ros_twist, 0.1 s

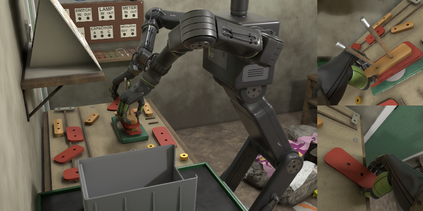R 424 -301 27, 2 -1 -100, 88 -47 2, 53, tips 16 10 124, 21 78 125, 4 77 125, -12 74 122, -28 90 109. L 457 55 91, 0 -2 -100, -100 4 0, 25, tips 16 -28 123, 19 -69 125, 4 -68 125, -12 -63 121, -28 -75 110. Base. Camera 701 1181 630, -27 -88 -40, -95 30 -1

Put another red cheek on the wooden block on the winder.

right_twist: {linear: {x: 0.017, y: -0.017, z: -0.002}, angular: {x: -0.02, y: 0.07, z: 0.54}}
right_gripper: {position: 0.037}
right_thumb: {thumb_x: 0.009, thumb_y: 0.011, thumb_z: 0.000}
right_index: {index_x: 0.000, index_y: -0.010, index_z: -0.002}
right_middle: {middle_x: 0.000, middle_y: -0.011, middle_z: 0.002}
right_ring: {ring_x: 0.000, ring_y: 0.000, ring_z: 0.000}
right_little: {little_x: 0.000, little_y: 0.000, little_z: 0.000}
left_twist: {linear: {x: 0.000, y: 0.000, z: 0.000}, angular: {x: 0.00, y: 0.00, z: 0.00}}
left_gripper: {position: 0.011}
left_thumb: {thumb_x: 0.000, thumb_y: 0.000, thumb_z: 0.000}
left_index: {index_x: 0.000, index_y: 0.000, index_z: 0.000}
left_middle: {middle_x: 0.000, middle_y: 0.000, middle_z: 0.000}
left_ring: {ring_x: 0.000, ring_y: 0.000, ring_z: 0.000}
left_little: {little_x: 0.000, little_y: 0.000, little_z: 0.000}
cmd_vel: {linear: {x: 0.000, y: 0.000}, angular: {z: 0.00}}
